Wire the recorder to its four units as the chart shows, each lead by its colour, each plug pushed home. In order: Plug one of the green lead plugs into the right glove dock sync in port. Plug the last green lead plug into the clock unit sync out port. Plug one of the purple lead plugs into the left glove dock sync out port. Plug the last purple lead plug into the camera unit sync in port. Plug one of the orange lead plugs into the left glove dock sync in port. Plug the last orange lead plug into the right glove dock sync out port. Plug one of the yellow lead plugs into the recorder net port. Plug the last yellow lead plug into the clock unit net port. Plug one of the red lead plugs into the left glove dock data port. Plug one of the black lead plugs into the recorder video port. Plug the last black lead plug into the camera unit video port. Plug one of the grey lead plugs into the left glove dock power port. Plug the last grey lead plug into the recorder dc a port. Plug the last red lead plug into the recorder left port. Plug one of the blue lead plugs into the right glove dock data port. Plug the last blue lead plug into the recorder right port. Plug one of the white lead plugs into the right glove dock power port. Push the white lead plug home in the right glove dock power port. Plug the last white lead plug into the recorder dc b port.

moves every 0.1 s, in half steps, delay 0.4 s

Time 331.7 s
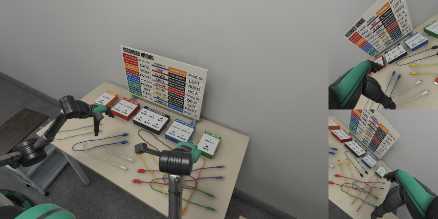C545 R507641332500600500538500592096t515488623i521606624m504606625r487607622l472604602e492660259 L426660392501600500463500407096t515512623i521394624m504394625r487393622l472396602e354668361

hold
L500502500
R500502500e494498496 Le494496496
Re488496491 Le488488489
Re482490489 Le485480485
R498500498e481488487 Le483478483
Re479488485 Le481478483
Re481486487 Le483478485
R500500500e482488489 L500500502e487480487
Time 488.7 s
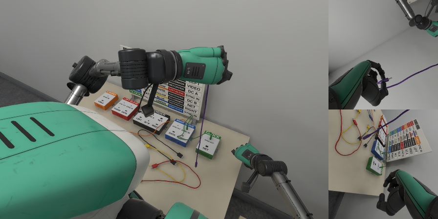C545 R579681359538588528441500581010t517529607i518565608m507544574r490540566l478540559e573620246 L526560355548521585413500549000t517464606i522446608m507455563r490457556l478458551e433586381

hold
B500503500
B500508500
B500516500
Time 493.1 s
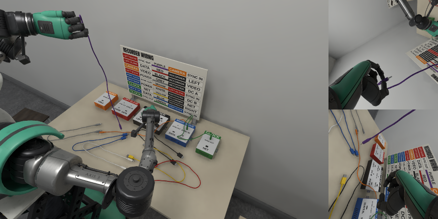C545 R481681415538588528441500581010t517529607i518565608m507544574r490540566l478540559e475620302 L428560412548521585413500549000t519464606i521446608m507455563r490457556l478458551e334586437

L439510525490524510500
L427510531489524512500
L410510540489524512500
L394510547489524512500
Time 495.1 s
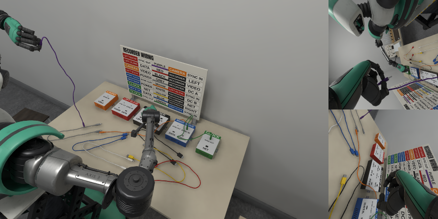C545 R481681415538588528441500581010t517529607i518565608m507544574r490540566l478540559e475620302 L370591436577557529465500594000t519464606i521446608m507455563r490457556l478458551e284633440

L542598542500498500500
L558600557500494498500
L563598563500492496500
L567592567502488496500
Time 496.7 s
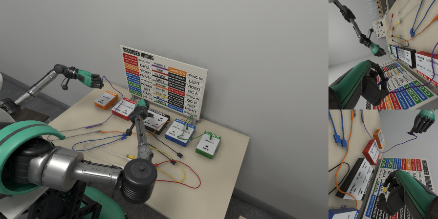C545 R470681439558561554432501573010t517529607i518565608m507544574r490540566l478540559e474635318 L408666474569543558436500577000t519464606i521446608m507455563r490457556l478458551e298668420

R465562569533490473500 L552574556512470493500e568500495
R481556533519496485500 L533544533508480494500e542496502
R494528510 L513514515
Lt501491497i501512491
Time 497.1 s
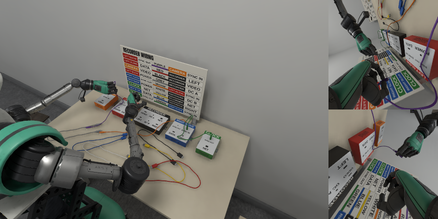C545 R461682462563526574424500565010t517529607i518565608m507544574r490540566l478540559e463654329 L419683486558534574421500562000t519464606i521446608m507455563r490457556l478458551e308672416

R500500498
L500498500
hold
R500500502
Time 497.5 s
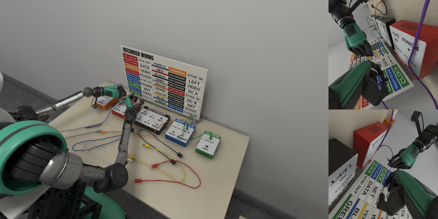C545 R456690472561507579421500561010t517529607i518565608m507544574r490540566l478540559e442673336 L425694494548528583413500550000t519464606i521446608m507455563r490457556l478458551e317672415

hold
hold
hold
hold
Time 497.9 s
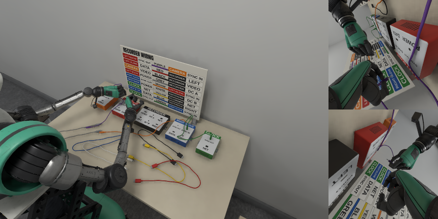C545 R456691471561507579421500561010t517529607i518565608m507544574r490540566l478540559e442673336 L425693494548527583413500550000t519464606i519446607m507455563r490457556l478458551e317672415

L511528488506500502500
L517556477512502505500t501490496e504498500
R500500500 L517568475514502507500e506500500
L509558486510500506500
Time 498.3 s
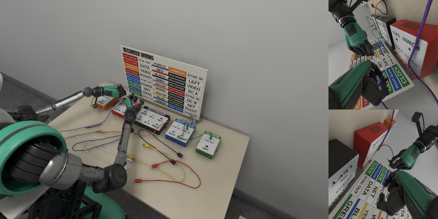C545 R456691472561507579421500561010t517529607i518565608m507544574r490540566l478540559e442673336 L425693494548527583413500550000t519464606i519446607m507455563r490457556l478458551e317672415

L506546490506500504500
L500530498504500504500
L484514503
L468504509
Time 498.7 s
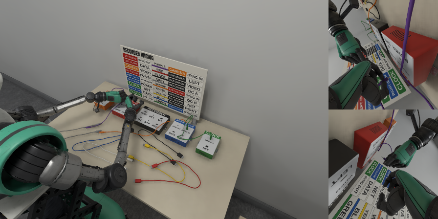C545 R456691472561507579421500561010t517529607i518565608m507544574r490540566l478540559e442673336 L428702491548523585414495550000t519464606i519446607m507455563r490457556l478458551e318672415

L458500510
L460500510
L484498503t500490496i503513490
L512498497
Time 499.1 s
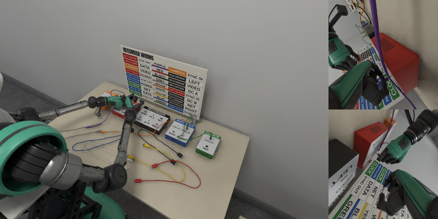C545 R456691472561507579421500561010t517529607i518565608m507544574r490540566l478540559e442673336 L427709491547522586414490550000t519464606i519446607m507455563r490457556l478458551e320673413

L528498493
L528498493
L518498495
hold
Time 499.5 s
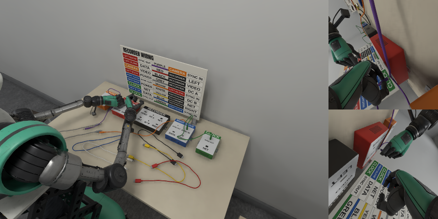C545 R456691472561507579421500561010t517529607i518565608m507544574r490540566l478540559e442673336 L421709492547522585414491550000t519464606i519446607m507455563r490457556l478458551e316674413

hold
hold
L498502500496500494500
L496502500494500490500
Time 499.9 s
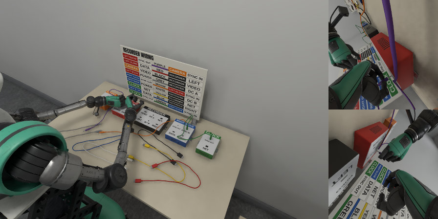C545 R456691472561507579421500561010t517529607i518565608m507544574r490540566l478540559e442673336 L425709491547522585414490550000t519464606i519446607m507455563r490457556l478458551e318673413

L496504500496500492500
L498504500
L498508498500500498500
L498510498t499490496
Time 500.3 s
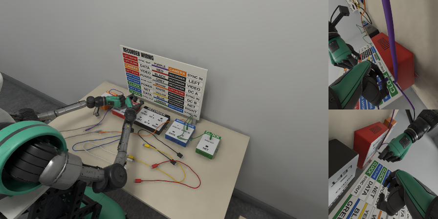C545 R456691472561507579421500561010t517529607i518565608m507544574r490540566l478540559e442673336 L425709491548523585413495550000t519464606i519446607m507455563r490457556l478458551e319674411

hold
hold
hold
hold
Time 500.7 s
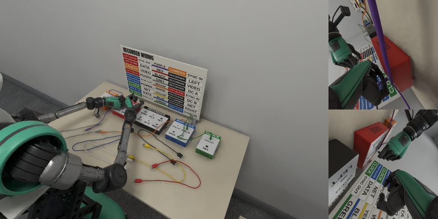C545 R456691472561507579421500561010t517529607i518565608m507544574r490540566l478540559e442673336 L425710491548522585413496550000t519464606i519446607m507455563r490457556l478458551e320675410

hold
hold
hold
hold
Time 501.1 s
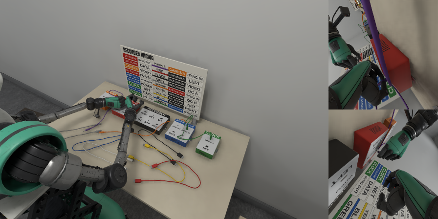C545 R456691472561507579421500561010t517529607i518565608m507544574r490540566l478540559e442673336 L425711491548522585413496550000t518464606i519446608m507455563r490457556l478458551e321675409

hold
L498504498t501488494i504515488
L496506498t501485493i504517487
L496510498t501485492i504517486
L498512500
L500510500e519504483
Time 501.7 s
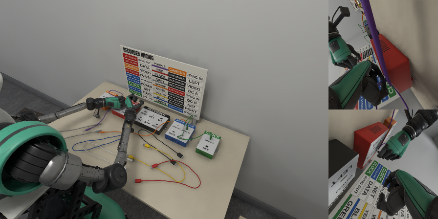C545 R456691472561507579421500561010t517529607i518565608m507544574r490540566l478540559e442673336 L425711491548522585413496550000t518464606i519446607m507455563r490457556l478458551e321675409

L498514498e529508469
L496516498e527508471
L496516498498500502500e517504483
hold
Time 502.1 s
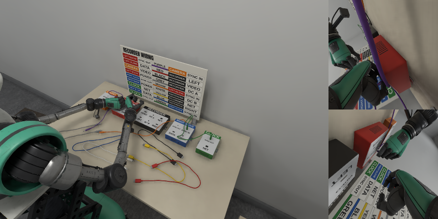C545 R456691472561507579421500561010t517529607i518565608m507544574r490540566l478540559e442673336 L425712490548522585413497550000t517463606i519445608m507455563r490457556l478458551e323676407

hold
hold
hold
hold
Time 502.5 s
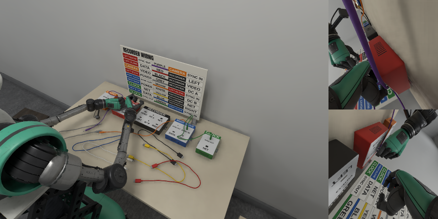C545 R456691471561507579421500561010t517529607i518565608m507544574r490540566l478540559e442673336 L424713490548522585414497550000t516463606i519445608m507455563r490457556l478458551e326677404

L496510498492500502500e488498509
L498510498484500503500e479494521
L498512498484500505500e477492527
L498516498488500505500e483494523
L496520498492500504500e489494514
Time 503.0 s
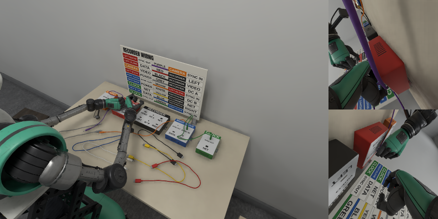C545 R456691471561507579421500561010t517529607i518565608m507544574r490540566l478540559e441673336 L424713490548522585413497550000t515463606i519445608m507455563r490457556l478458551e326676404

L496522498t505486493i504518485e496498506
L496522498e502500500
L496524496
hold
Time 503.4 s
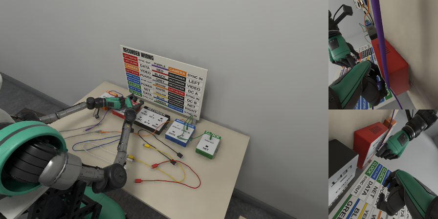C545 R456691472561507579421500561010t517529607i518565608m507544574r490540566l478540559e441673336 L425713490547531583413500550000t515463606i519445608m507455563r490457556l478458551e323675409

Lt505483490i503516489
hold
hold
R512472497494498504500 L498516496t505488493i502513491
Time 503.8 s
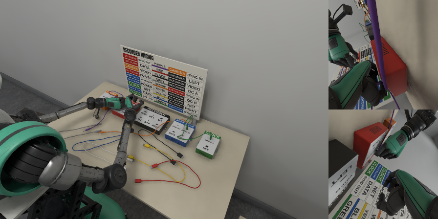C545 R456690471561507579421500561010t517529607i518565608m507544574r490540566l478540559e442673336 L425714490547532582413500550000t514463606i519445608m507455563r490457556l478458551e323674410

R524446491488498507500 L498512496t502496498i501505497
R533442485488500509500 L498510498t500501500i499500500
R527458487488500509500 L496506496t500502500i499499500
R514474493 L489486485500496504500t500502501i499498500
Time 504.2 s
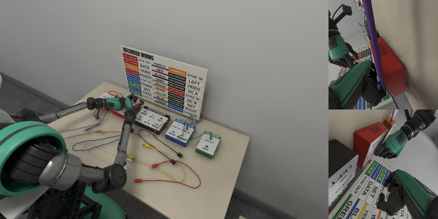C545 R456690471561507579421500561010t517529607i518565608m507544574r490540566l478540559e442673336 L424715490547532582413500550000t513463605i519445608m507455563r490457556l478458551e323674410

L481466471498490504500t500503501i500497499
L483450465496486502500t501506500i500493499m500501502r500501501l500501501
L489446472494484502500t503505501i500492500m500501505r500501502l500501504
L491450482492480502500t503503500i499494500m500501506r500502506l500501503
